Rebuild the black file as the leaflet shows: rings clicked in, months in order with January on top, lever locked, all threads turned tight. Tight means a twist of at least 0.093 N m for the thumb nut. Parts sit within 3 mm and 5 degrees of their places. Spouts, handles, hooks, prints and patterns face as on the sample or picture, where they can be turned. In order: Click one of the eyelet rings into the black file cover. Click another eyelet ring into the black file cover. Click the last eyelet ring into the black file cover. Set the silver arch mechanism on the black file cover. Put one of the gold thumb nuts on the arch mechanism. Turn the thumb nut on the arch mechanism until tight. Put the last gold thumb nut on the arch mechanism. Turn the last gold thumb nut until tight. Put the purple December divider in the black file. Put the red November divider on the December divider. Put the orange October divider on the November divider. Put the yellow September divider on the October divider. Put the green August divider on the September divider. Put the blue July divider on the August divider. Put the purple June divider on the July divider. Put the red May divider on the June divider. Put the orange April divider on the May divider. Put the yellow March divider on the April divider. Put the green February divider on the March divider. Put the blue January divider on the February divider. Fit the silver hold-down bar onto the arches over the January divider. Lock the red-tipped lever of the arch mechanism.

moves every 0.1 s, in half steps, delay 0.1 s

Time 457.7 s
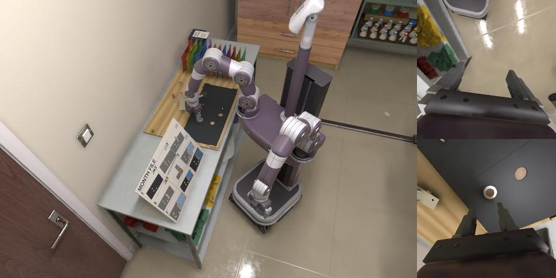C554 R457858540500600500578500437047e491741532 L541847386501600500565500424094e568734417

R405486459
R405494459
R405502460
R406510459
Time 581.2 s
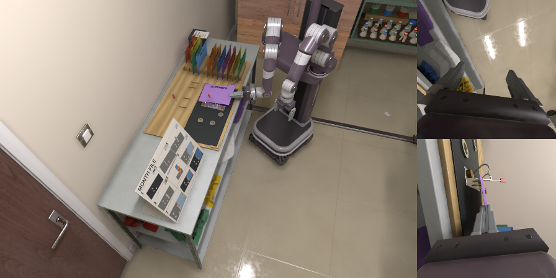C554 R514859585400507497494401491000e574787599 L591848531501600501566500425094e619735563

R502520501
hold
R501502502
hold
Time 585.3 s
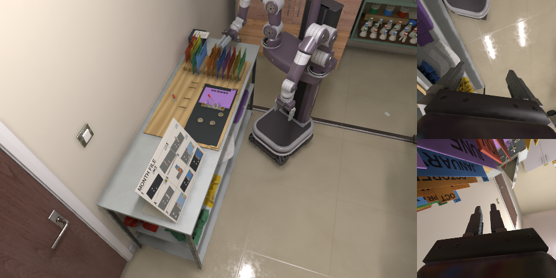C554 R503815654441526423573476436020e555733686 L590847531501600501566500425094e619735563

R563548579516472512500
R566552576516472512500
R566560570514472513500
R565566564514472511500
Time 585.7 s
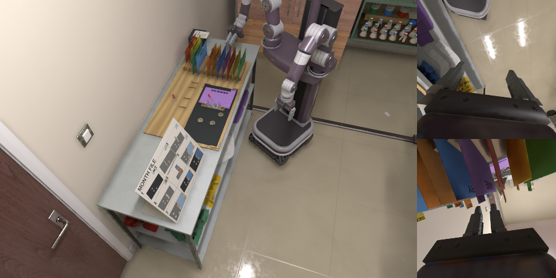C554 R517825672454531416586492450020e556741702 L590847531501600501566500425094e619735563

R559576551511474509500
R549586533509478510500
R533580513507484508500
R514562498505490503500
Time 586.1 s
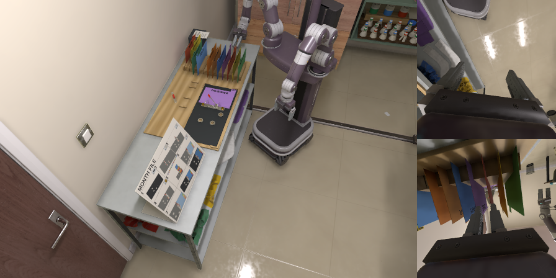C554 R528842681466533412594502465020e557754717 L591847531501600501566500425094e619735563

R503536491
R500514492502498499500
hold
R502498499
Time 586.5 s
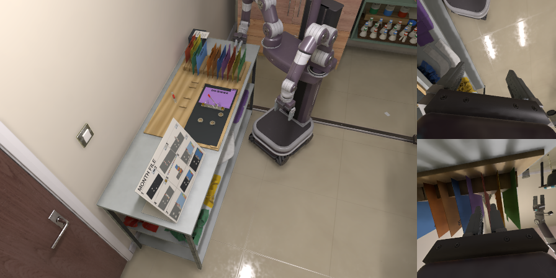C554 R529848680469534411595503468020e555761720 L590847531501600500566500425094e619735563

R502498499
hold
hold
R501498498
hold
R501498498
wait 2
R499502490
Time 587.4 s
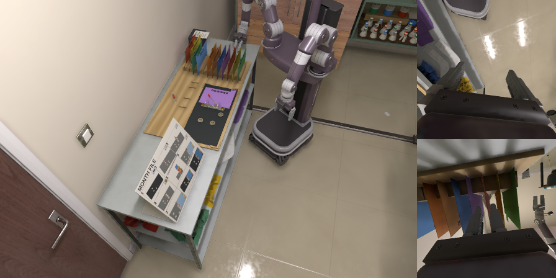C554 R529848680469534411595503468020e555761720 L590847531501600500566500425094e619735563

R496504480
R494506473
R493506471501500502500
R495506474
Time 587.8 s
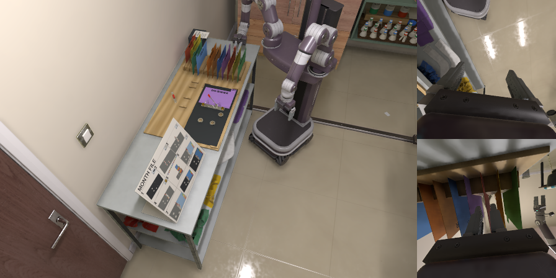C554 R528849678469534411595503468020e553762718 L590847531501600500566500425094e619735563

R496504480
R499502490
hold
hold
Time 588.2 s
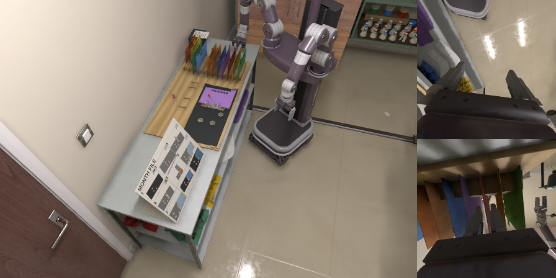C554 R527851673469534411595504468020e551763717 L590847531501600500566500425094e619735563

R502498499500500500480
hold
hold
hold
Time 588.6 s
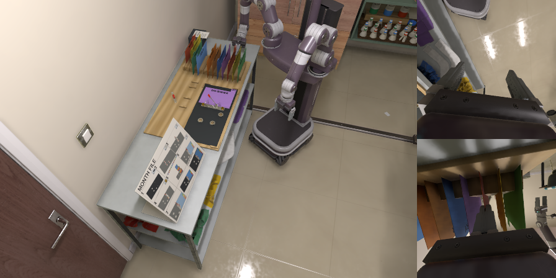C554 R527851673469534411595504468001e551763717 L590847531501600500566500425094e619735563

hold
hold
R502482499
R502462499
R502438499
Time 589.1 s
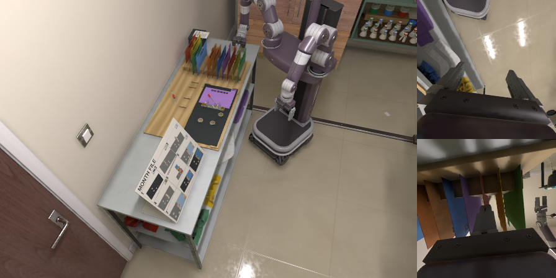C554 R527849673469534411595504468000e551762716 L590847531501600500566500425094e619735563

R499418496498500501500
R489404483493502498500
R476400467488506493500
R464402454482510489500
